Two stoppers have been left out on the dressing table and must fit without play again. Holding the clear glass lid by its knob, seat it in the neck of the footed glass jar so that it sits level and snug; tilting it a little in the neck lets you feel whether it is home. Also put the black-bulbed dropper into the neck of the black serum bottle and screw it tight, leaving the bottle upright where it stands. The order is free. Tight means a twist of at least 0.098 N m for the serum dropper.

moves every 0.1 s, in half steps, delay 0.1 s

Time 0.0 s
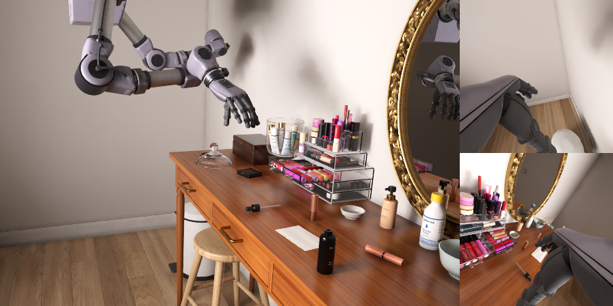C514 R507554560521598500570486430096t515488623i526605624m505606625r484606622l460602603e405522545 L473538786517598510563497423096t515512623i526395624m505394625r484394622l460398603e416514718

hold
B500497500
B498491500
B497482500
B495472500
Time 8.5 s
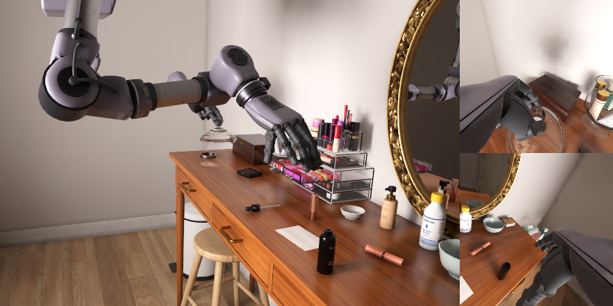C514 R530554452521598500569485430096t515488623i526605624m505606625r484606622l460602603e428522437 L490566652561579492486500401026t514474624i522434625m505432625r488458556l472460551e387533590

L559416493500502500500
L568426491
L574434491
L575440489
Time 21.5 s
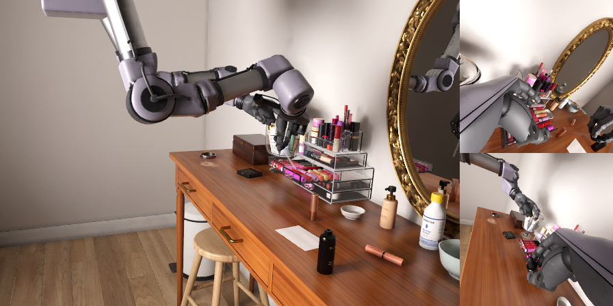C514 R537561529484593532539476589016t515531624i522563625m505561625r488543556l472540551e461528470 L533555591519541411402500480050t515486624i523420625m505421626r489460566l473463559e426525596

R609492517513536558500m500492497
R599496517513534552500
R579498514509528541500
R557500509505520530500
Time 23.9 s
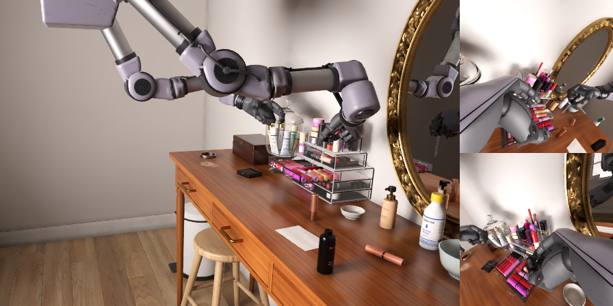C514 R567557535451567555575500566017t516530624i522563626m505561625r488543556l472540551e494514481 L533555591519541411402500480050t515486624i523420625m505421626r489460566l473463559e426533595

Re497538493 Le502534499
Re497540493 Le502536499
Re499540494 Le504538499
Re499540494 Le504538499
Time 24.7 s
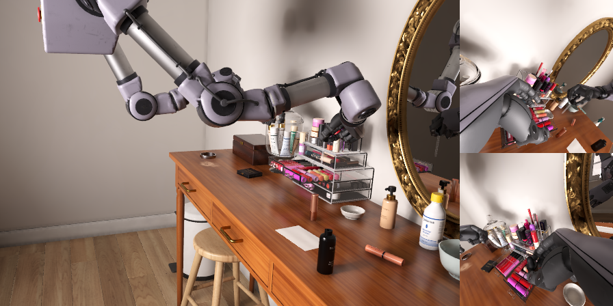C514 R567557535451567555575500566017t516530624i522563626m505561625r488543556l472540551e493531479 L533555591519541411402500480050t515486624i523420625m505421626r489460566l473463559e427548594

Re505536495 Le510536502
Re505534495 Le510536502
Re507534496 Le512536503
Re507534496 Le512536503
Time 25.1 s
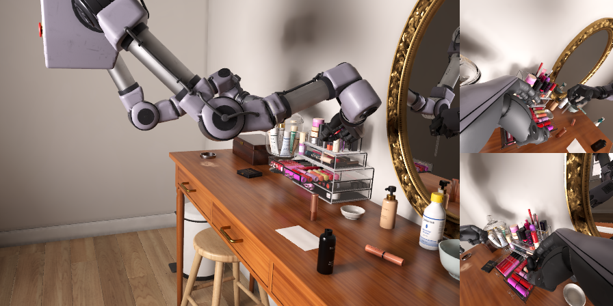C514 R567557535451567555575500566017t516530624i522563626m505561625r488543556l472540551e494539478 L533555591519541411402500480050t515486624i523420625m505421626r489460566l473463559e428556594

Re507534497 Le514534503
Re509534498 Le514534503
Re509532498 Le514534503
Re509532498 Le516534504
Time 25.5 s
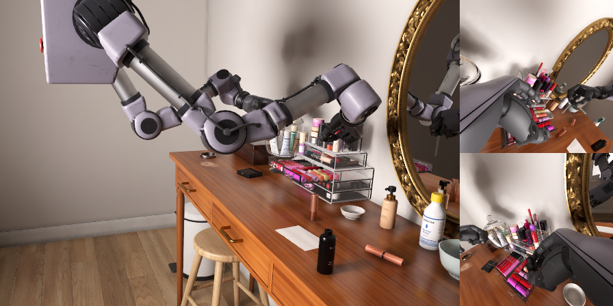C514 R567557535451567555575500566017t516530624i522563626m505561625r488543556l472540551e496546477 L533555591519541411402500480050t515486624i523420625m505421626r489460566l473463559e431564594

Re511532498 Le516534504
Re511530498 Le516532504
Re511528498 Le516530504
Re510528500 Le517530506
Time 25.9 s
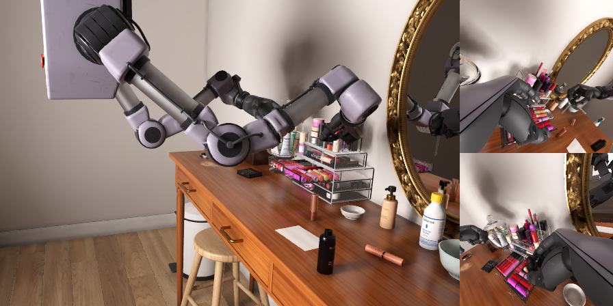C514 R567557535451567555575500566017t516530624i522563626m505561625r488543556l472540551e498553477 L533555591519541411402500480050t515486624i523420625m505421626r489460566l473463559e434571595

Re510528500 Le517530506
Re510528500 L500502500e517530506
R500500500e510526500 Le517528506
Re508520500 Le515522506
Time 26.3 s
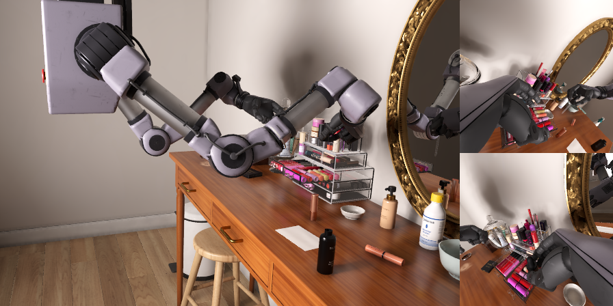C514 R567557535451567555575500566017t516530624i522563626m505561625r488543556l472540551e500559477 L533555591519541411402500480050t515486624i523420625m505421626r489460566l473463559e437578596

Rt500511496i499492497m500497499e508516500 Le513516505
Re506514499 Le509514504
Re504512499 Le509512504
R500502500t502514496m500496498e504510501 Le508510502
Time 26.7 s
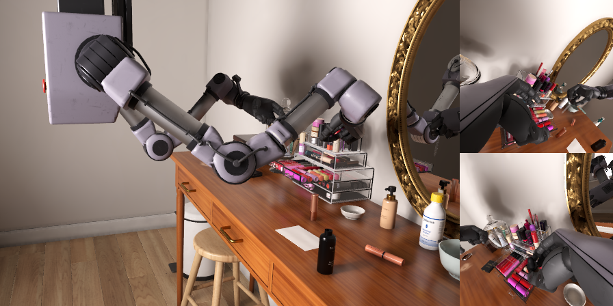C514 R567557535451567555575500566017t514530624i522563625m505561625r488543556l472540551e502563477 L533555591519541411402500480050t515486624i523420625m505421626r489460566l473463559e440582597

Ri499492498m500495498e502508500
L500502500
hold
hold
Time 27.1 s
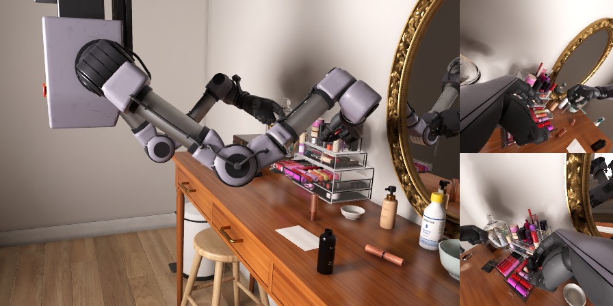C514 R567557535451567555575500566017t514531623i522563626m505562625r488543556l472540551e503564477 L533555591519541411402500480050t515486624i523420625m505421626r489460566l473463559e441584597

hold
hold
B496497494
B488488480
B477477463
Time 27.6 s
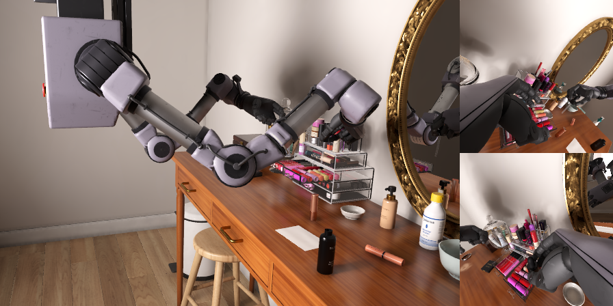C514 R567557533451567556576500566017t514531623i522563626m505562625r488543556l472540551e502564476 L533555589518541410402500481050t515486624i523420625m505421626r489460566l473463559e441584596

B468468448
B460461437
B458459433
B459460434
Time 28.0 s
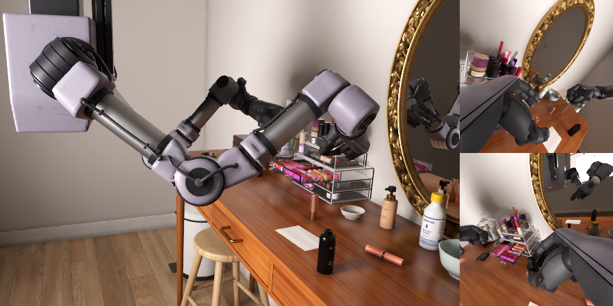C514 R556557488461567563585500553017t514531623i522563626m505562625r488543556l472540551e486564447 L532555548503541409400500497050t515486624i523420625m505421626r489460566l473463559e442584574

B463465441
B470472453
B481482470
Rt503514496i499491497 B493493487
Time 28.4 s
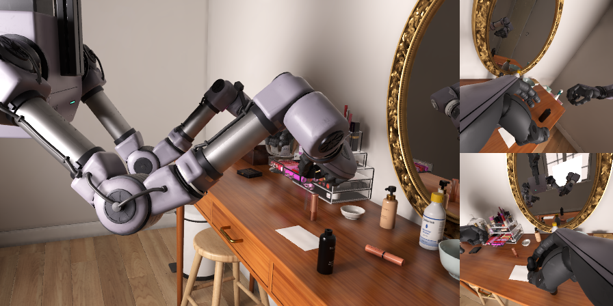C514 R538558444472567569593500538017t514531623i522563626m505562625r488543556l472540551e460564413 L524555508488540409401500513050t515486624i523420625m505421626r489460566l473463559e440584547

hold
hold
L500500500
hold
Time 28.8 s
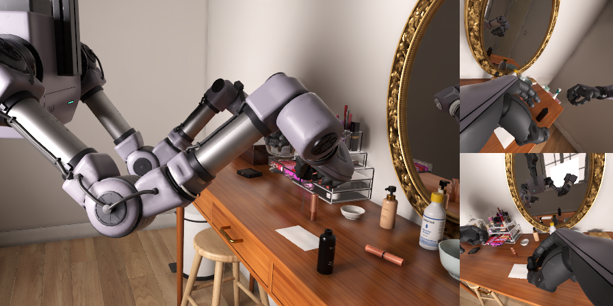C514 R538557443472567569593500537017t515531624i522563625m505561625r488543556l472540551e457564410 L524555507487541410401500514050t515486624i523420625m505421626r489460566l473463559e439584544

hold
hold
hold
hold
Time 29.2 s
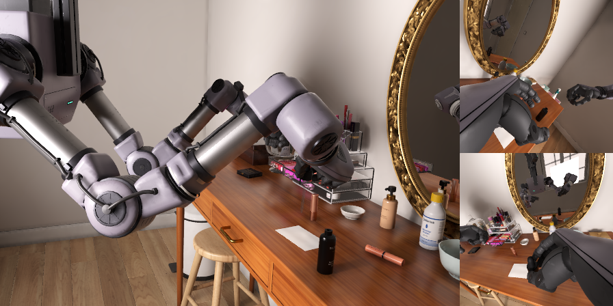C514 R537557443472567569593500537017t515531624i522563625m505561625r488543556l472540551e457564410 L524555506487541410401500514050t515486624i523420625m505421626r489460566l473463559e439584544

L514514485
L528530468
L540544452
L546554443
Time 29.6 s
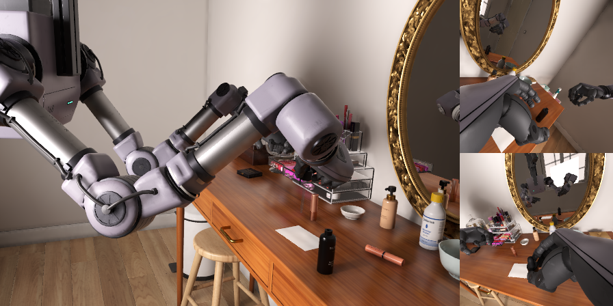C514 R537557443472567569593500537017t515531624i522563625m505561625r488543556l472540551e457564410 L528559502487540409401500514050t515486624i523420625m505421626r489460566l473463559e440583540

L552560436
L554562435
L556562435
L557564433
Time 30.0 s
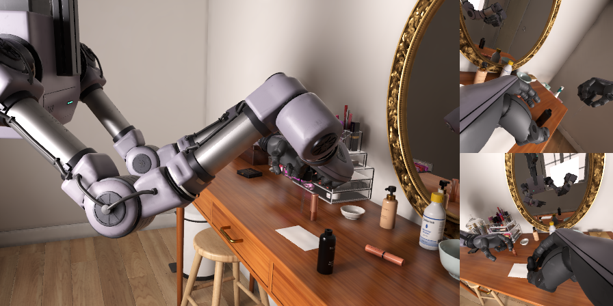C514 R537557443472567569593500537017t515531624i522563625m505561625r488543556l472540551e457564410 L539572488486540409401500515050t515486624i523420625m505421626r489460566l473463559e443579531

L559564434
R504500501 L557564433
R517502508498500500500 L550560436
R531504515497500497500 L543558438
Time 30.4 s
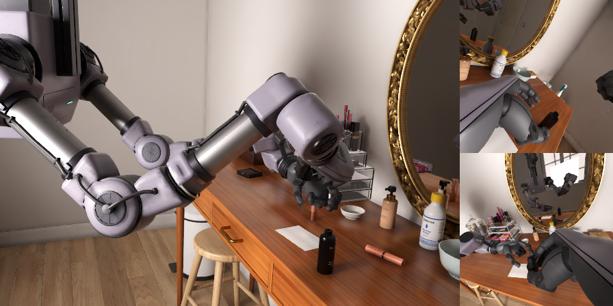C514 R538558443472567569593500537017t515531624i522563625m505561625r488543556l472540551e457564410 L551586474486540409401500515050t515486624i523420625m505421626r489460566l473463559e451570526

R544506523495500497500 L524554440
R555508527493500494500 L501550441
R552516524493500494500t503515496i499490497m500494498 L487538448
R539524519495502497500t503517495i499489496m500493497 L484530455
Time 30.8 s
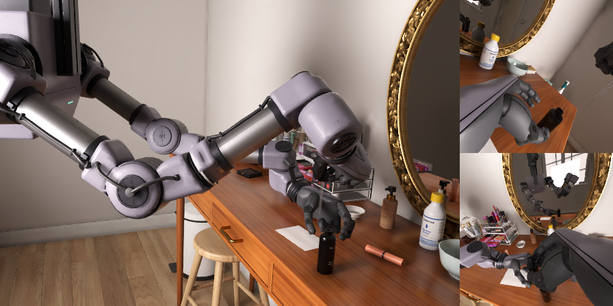C514 R548559448474571566593499537017t515531624i522563625m505561625r488543556l472540551e463559418 L554597461487540409401500515050t515486624i523420625m505421626r489460566l473463559e459559524

R522526511t503520494i499488496m500493497 L490520463500500500500
R509526504t502519494 L494516466e534434496
R504518501t501515496i499490497m500495498 L495508476e537428500
Rt501513496i499491497m500496498 Le518462502
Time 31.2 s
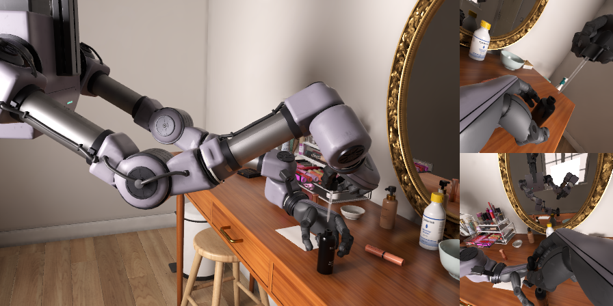C514 R552565450475572565593499537016t516531624i522563625m505561625r488543556l472540551e466556422 L552601453487540409401500515050t515486624i523420625m505421626r489460566l473463559e462551521

R498502500 L500502502502500500500
R498502500
hold
L500500498
